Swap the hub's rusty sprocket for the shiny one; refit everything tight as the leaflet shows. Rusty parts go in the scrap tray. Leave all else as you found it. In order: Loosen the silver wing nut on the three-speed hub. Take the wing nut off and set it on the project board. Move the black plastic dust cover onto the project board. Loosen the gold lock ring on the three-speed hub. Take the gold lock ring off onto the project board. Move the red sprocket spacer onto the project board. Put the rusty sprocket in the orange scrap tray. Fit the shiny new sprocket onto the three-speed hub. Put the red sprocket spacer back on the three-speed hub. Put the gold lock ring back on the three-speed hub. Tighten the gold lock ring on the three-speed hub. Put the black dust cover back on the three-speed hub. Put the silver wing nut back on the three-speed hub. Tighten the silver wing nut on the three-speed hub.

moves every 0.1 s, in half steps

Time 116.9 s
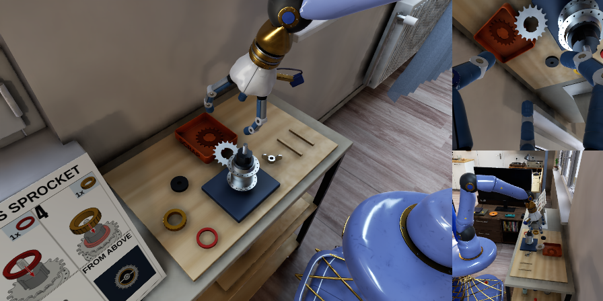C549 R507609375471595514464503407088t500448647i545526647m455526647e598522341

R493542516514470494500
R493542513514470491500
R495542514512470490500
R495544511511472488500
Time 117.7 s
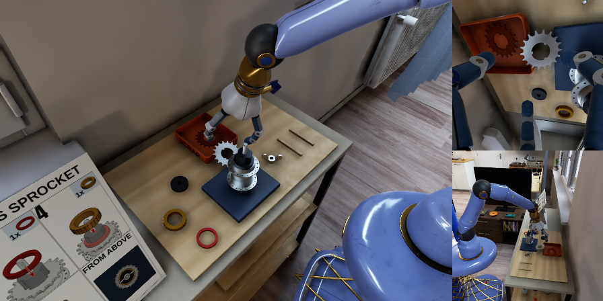C549 R506628380480596518508520402088t500448647i545526647m455526647e588529354

R500538500505482491500
R500524500504488496500
R500510500501496499500
hold
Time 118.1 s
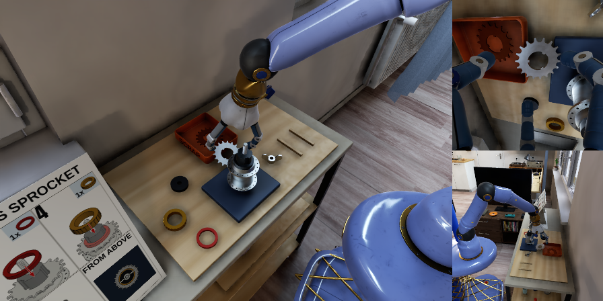C549 R506634380482597519518522404088t500448647i545526647m455526647e585531356

hold
R501512499
R501528496501500499500
R500538494
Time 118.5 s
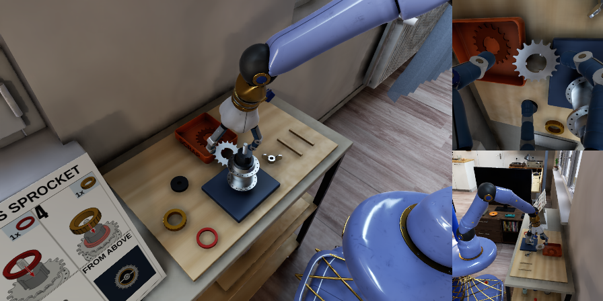C549 R506637380482597519518522404088t500448647i545526647m455526647e584532356

R500540494
R501534496
R501526499
R500520500
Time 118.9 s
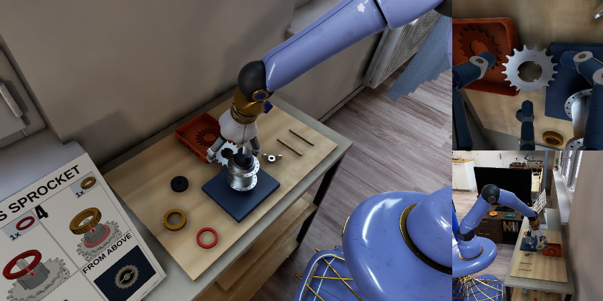C549 R506644379483597519518522404088t500448647i545526647m455526647e580534358

R499514501
R500506500
Rt500504500i495498500m504498500
hold
